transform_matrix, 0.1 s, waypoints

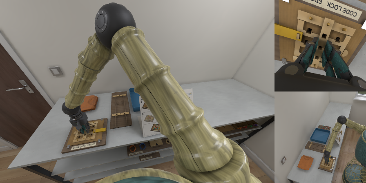R 587 238 890, 1 0 -100, 7 100 0, 21. Base. Camera 134 -23 1501, 77 -21 -60, -27 -96 0
matrix: -0.997 0.074 0.008 0.587 0.074 0.997 -0.003 0.238 -0.009 -0.002 -1.000 0.890; gripper: 0.021
base: 0.000 0.000 0.000

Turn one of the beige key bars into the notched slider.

matrix: -0.997 0.073 0.000 0.587 0.073 0.997 0.006 0.238 0.001 0.006 -1.000 0.890; gripper: 0.031
